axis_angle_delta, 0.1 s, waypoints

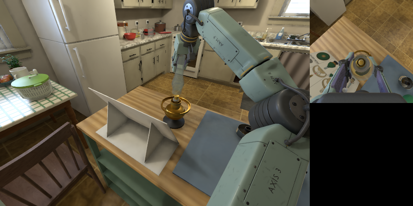R 820 231 1146, 39 28 -88, 58 -81 0, 39. Base. Head 29 35. Camera 233 42 1364, 72 39 -58, 48 -88 0

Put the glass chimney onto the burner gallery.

position: 0.0 0.0 -1.8; rotation: -0.45 -0.09 -0.89 0.2; gripper: 2.9
base: 0.0 -0.1 0.1
head: 0.1 -0.4
